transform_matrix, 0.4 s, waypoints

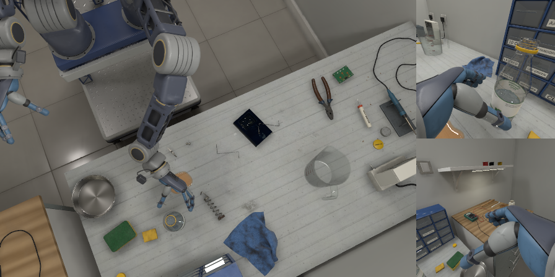R 569 -270 1200, 78 25 -58, 38 -92 11, 81, tips 13 -10 103, 18 89 104, 3 90 105, -11 90 102. L 862 -46 871, 72 -41 -56, -50 -87 0, 81, tips 13 10 103, 18 -89 104, 3 -89 105, -11 -90 102. Camera 963 17 1960, -23 12 -97, 43 91 1
right matrix: 0.500 0.377 0.779 0.569 0.306 -0.919 0.248 -0.270 0.810 0.114 -0.575 1.200; gripper: 0.081; thumb: 0.013 -0.010 0.103; index: 0.018 0.089 0.104; middle: 0.003 0.090 0.105; ring: -0.011 0.090 0.102
left matrix: 0.488 -0.500 0.716 0.862 -0.281 -0.866 -0.413 -0.046 0.827 0.000 -0.563 0.871; gripper: 0.081; thumb: 0.013 0.010 0.103; index: 0.018 -0.089 0.104; middle: 0.003 -0.089 0.105; ring: -0.011 -0.090 0.102

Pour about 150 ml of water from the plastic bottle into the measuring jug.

right matrix: 0.499 0.377 0.780 0.569 0.306 -0.919 0.248 -0.270 0.811 0.115 -0.574 1.201
left matrix: 0.486 -0.501 0.716 0.899 -0.282 -0.866 -0.414 -0.067 0.827 0.000 -0.562 0.859
